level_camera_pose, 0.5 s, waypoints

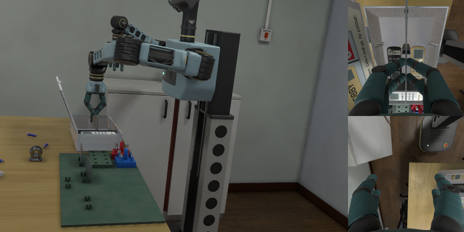R -270 254 2066, 0 100 0, 29 0 -96, 112, tips 19 -66 131, 19 66 131, -19 66 131, -19 -66 131. L -301 407 1693, 0 100 1, 95 0 32, 0, tips 18 7 131, 19 -6 131, -19 -6 130, -19 7 130. Base. Camera 525, 2 23 97, 99 -10 0
R432563766500600500529500404112t500500500i500500500m500500500r500500500 L425602673500600501595500532000t500500500i500500500m500500500r500500500 B500500500

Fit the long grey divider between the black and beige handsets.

L425606673500600501595500532000t500484492i500526484m500523486r500477485
